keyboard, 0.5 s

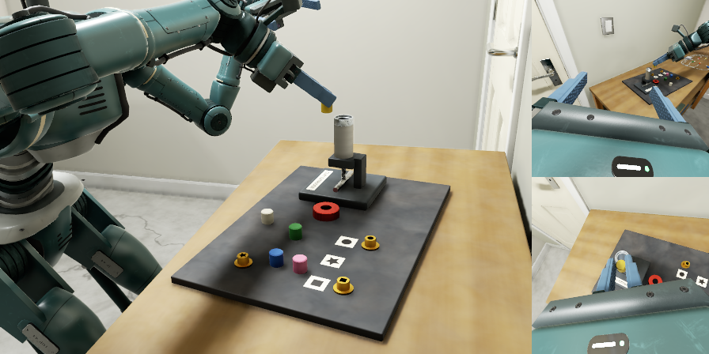R 81 200 793, 76 64 10, 13 0 -99, 18. L 56 112 1181, 53 8 -84, -83 26 -50, 110. Base. Camera 380, -2 39 92, 100 6 0

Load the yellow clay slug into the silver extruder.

R> d24 f3 w3 x4
